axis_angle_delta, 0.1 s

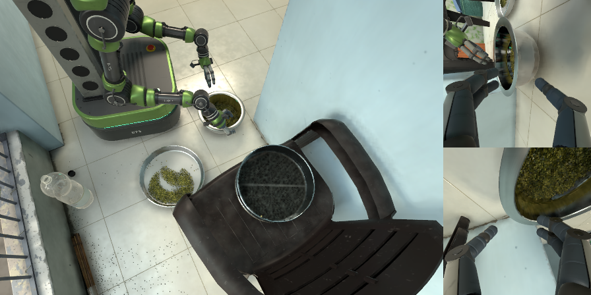R 472 -323 147, 62 11 -78, -1 99 13, 66, tips 0 -42 145, 12 41 146, -12 40 146. L 426 -48 131, 7 -88 -47, -5 46 -89, 60, tips 0 39 146, 12 -38 147, -12 -38 146. Camera 230 -930 1290, 13 39 -91, 97 -23 4

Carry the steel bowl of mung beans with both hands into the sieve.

right position: 0.0 0.2 -0.2; rotation: -0.27 0.27 0.93 11.4; gripper: 6.6; thumb: 0.0 0.0 0.0; index: 0.0 0.0 0.0; middle: 0.0 0.0 0.0
left position: 0.0 0.0 0.0; gripper: 6.0; thumb: 0.0 0.0 0.0; index: 0.0 0.0 0.0; middle: 0.0 -0.1 0.0
